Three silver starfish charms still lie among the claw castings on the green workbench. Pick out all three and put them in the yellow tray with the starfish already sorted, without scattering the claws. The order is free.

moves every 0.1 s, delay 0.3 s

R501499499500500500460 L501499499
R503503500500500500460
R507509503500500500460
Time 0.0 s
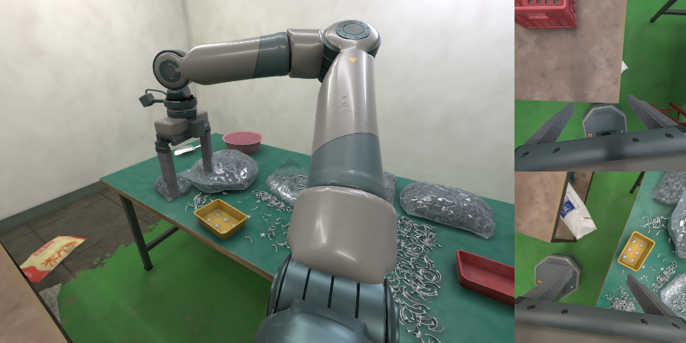C528 R455578374500600500541500591128e540504368 L369587289500600500540500591128e368530205

R514521508500499500460
R521534513500498500460
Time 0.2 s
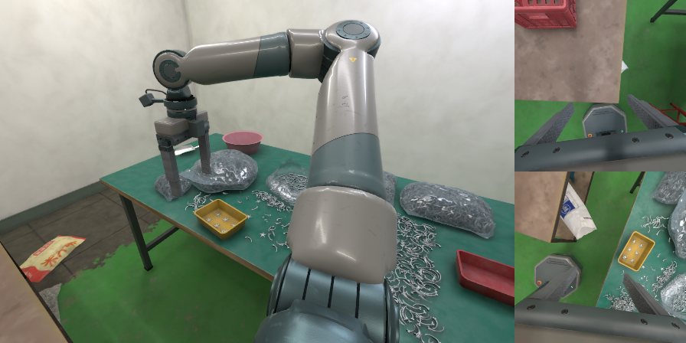C528 R455578374500600500541500591096e540504368 L369587289500600500540500591128e368530205

R527545517500497500490
R531552520
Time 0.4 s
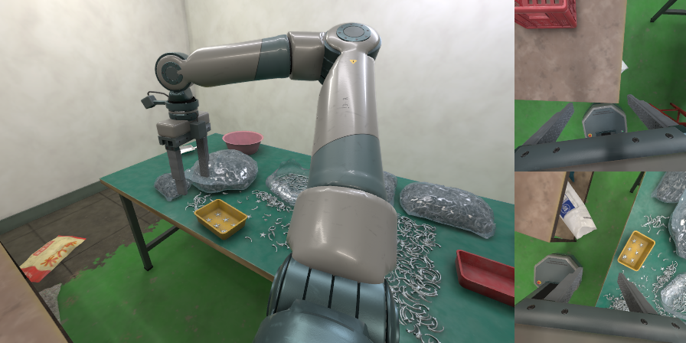C528 R457579375500600500541500591068e541505369 L369587289500600500540500591128e368530205

R533556521501497500500
R534557522501497500500e528545508 L500499498
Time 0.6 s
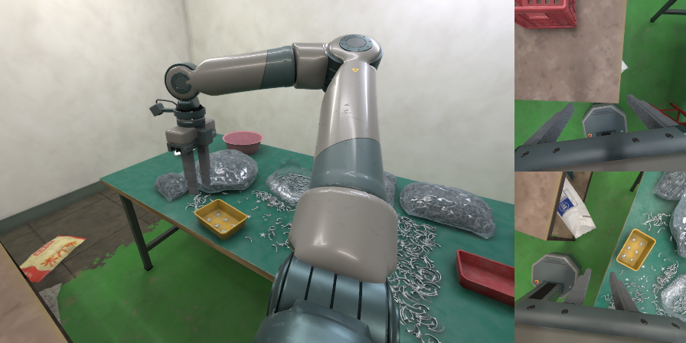C528 R460585377500600500540500592043e544509370 L369587289500600500540500591128e369530205

R535557522501496500500e525530501
R536555523501496499500e521514496
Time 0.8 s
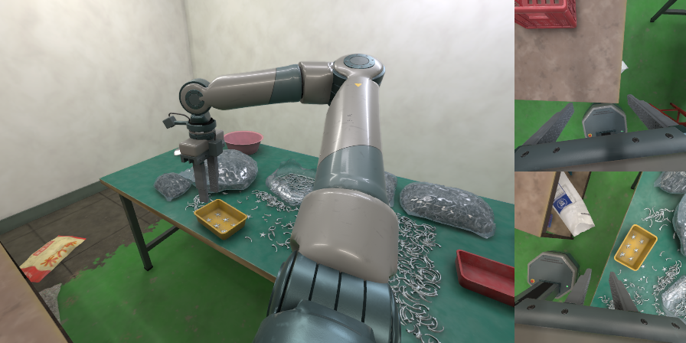C528 R465594381500600499538501592043e549517373 L369587289500600500540500591128e368530205

R538554524501496499500e517504494
R539553525501496499500
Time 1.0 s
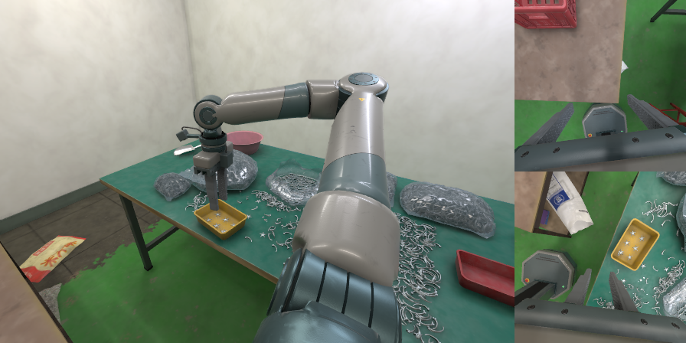C528 R470604384499600500536501593043e554526374 L368587289500600500540500591128e368530204

R540552526500496500500
R541551527500496500500
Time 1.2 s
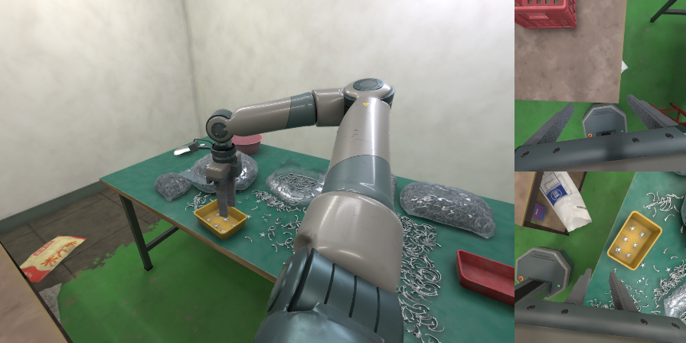C528 R476613388499600500534500594043e558528374 L368587289500600500540500591128e368530204

R541549527
R540548526501497500500
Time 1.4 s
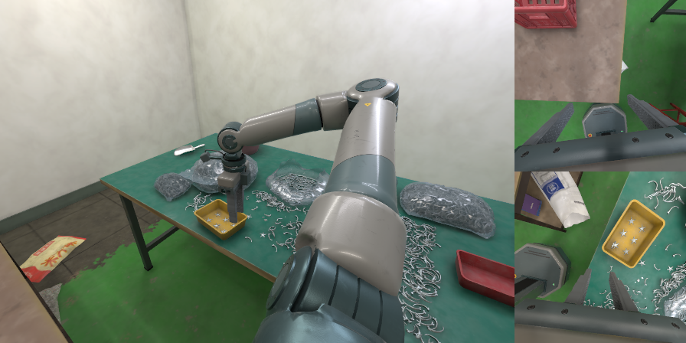C528 R481620391500600500533500595043e561528372 L368587289500600500540500591128e368530205

R535545522
R528541517
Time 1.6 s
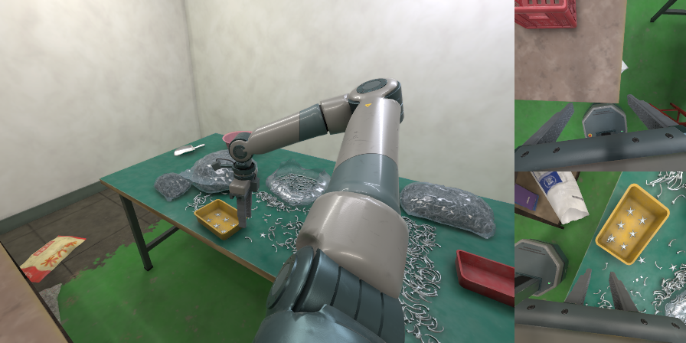C528 R489631397500600499530501595043e562528371 L368587289500600500540500591128e368530205

R518533512
R511525506
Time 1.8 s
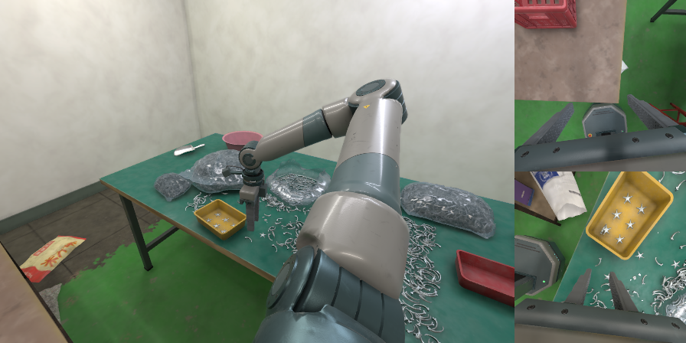C528 R496639401500600499528501596043e563529371 L368587289500600500540500591128e368530205

R505515502
hold
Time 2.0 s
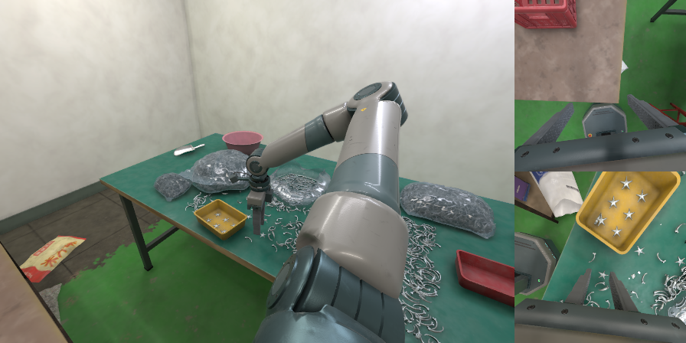C528 R499645403499600499528501596043e563530371 L368587289500600500540500591128e368530205

hold
R500499499
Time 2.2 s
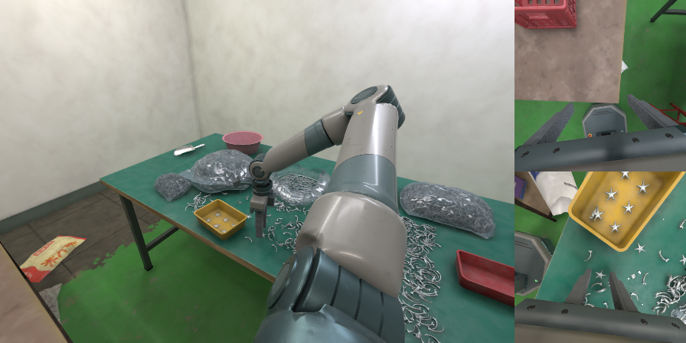C528 R502650405500600499528501596043e563532372 L368587289500600500540500591128e368530204

R500499499
hold
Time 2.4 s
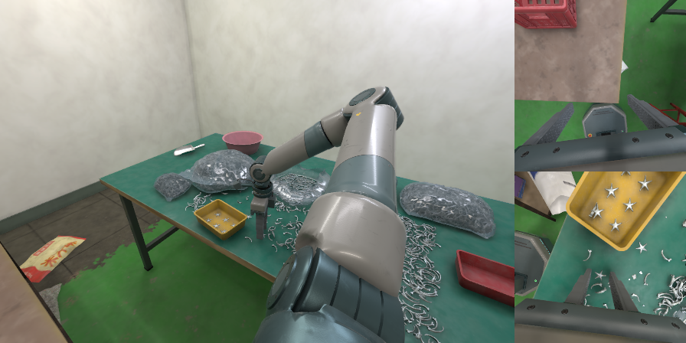C528 R502652405500600500528500596043e563533373 L368587289500600500540500591128e368530204

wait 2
R501498499
R501497498
hold
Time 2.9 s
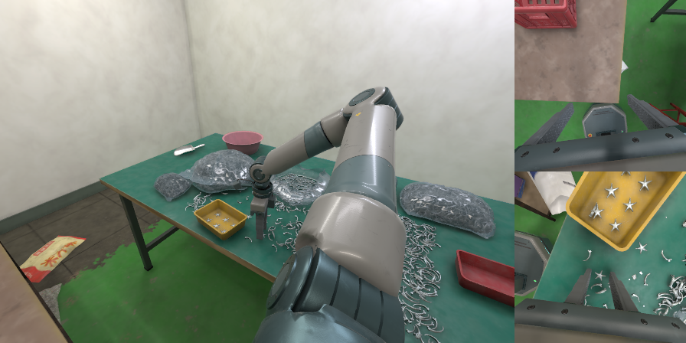C528 R502652405500600500528500596043e563533373 L368587289500600500540500591128e368530204

hold
hold
hold
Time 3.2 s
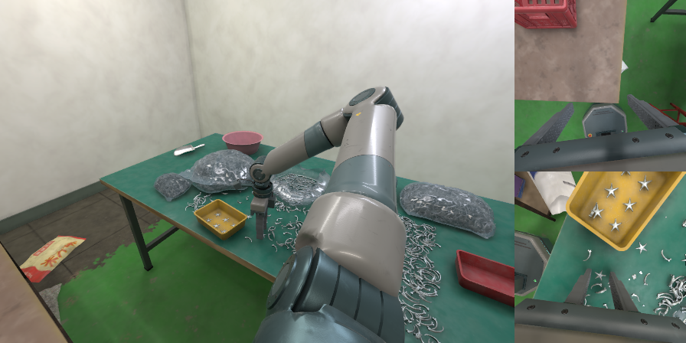C528 R502652405500600500528500596043e563533373 L368587289500600500540500591128e368530204

R500500499
R500503500500499500500
R500505500
R500506500
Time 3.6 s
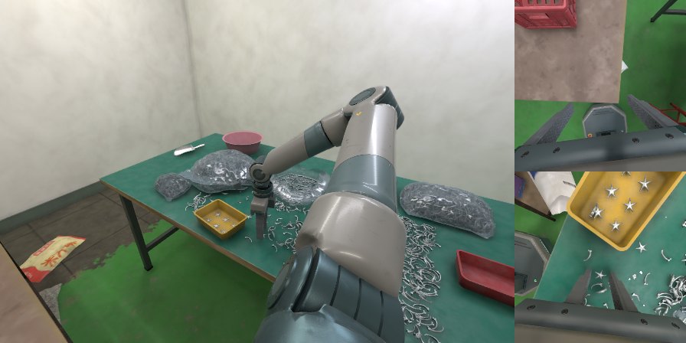C528 R502651405500600500528500596043e563533373 L368587289500600500540500591128e368530205

R500506500
R500506499
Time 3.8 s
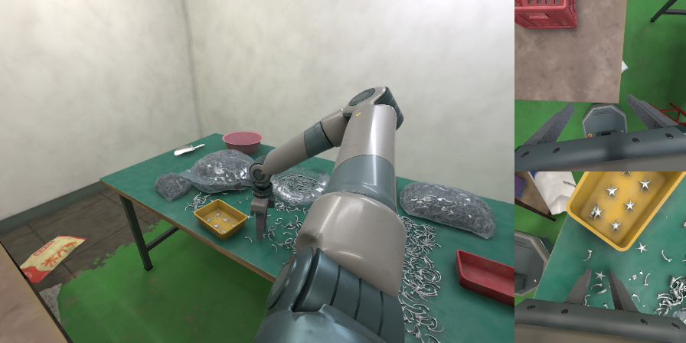C528 R502652405500600500527500596043e563533373 L368587289500600500540500591128e368530205

R500506499
R500499499
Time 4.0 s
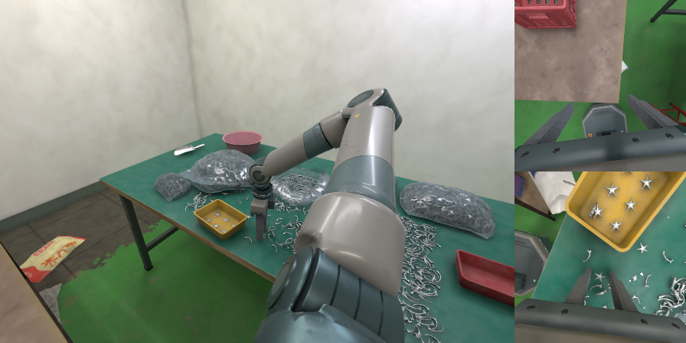C528 R502653405500600500527500596043e562534373 L368587289500600500540500591128e368530204

hold
hold
